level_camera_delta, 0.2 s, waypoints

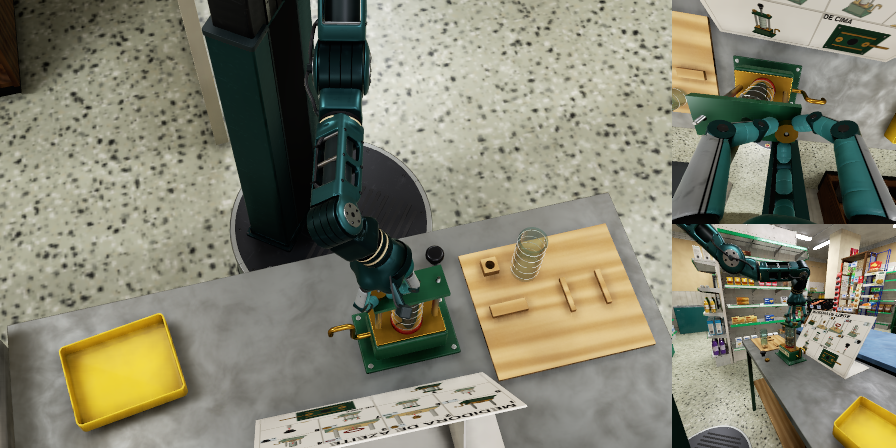R 20 1448 665, -1 100 3, -99 -1 16, 27, tips 0 -16 148, 17 10 149, -26 15 152. Base. Camera 1668, -3 88 48, 100 4 0

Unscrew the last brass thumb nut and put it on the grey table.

R502497490497494499484t500513492i475485483m532482481 B500500500
